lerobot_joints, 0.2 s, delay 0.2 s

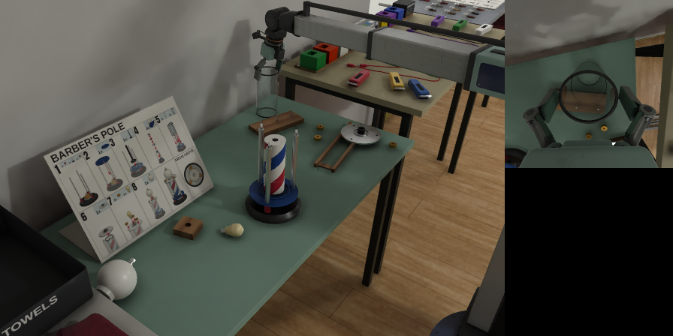R joints 102 86 281 281 0 -74 -2, -175 -1042 156, -4 -20 -98, -98 18 0, 96. Torso joints 695. Base. Camera 1225 -81 893, -67 -49 -56, -59 80 0
{"j1.pos": 102.3, "j2.pos": 86.3, "j3.pos": 280.7, "j4.pos": 280.7, "j5.pos": 0.4, "j6.pos": -74.4, "j7.pos": -1.8, "grip.pos": 100, "t1.pos": 695.4, "forward.pos": 0.0, "left.pos": 0.0, "turn_left.pos": 0.0}

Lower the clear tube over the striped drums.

{"j1.pos": 102.3, "j2.pos": 86.2, "j3.pos": 280.4, "j4.pos": 280.4, "j5.pos": 0.4, "j6.pos": -74.3, "j7.pos": -1.8, "grip.pos": 81, "t1.pos": 695.4, "forward.pos": -0.2, "left.pos": 0.0, "turn_left.pos": 0.0}
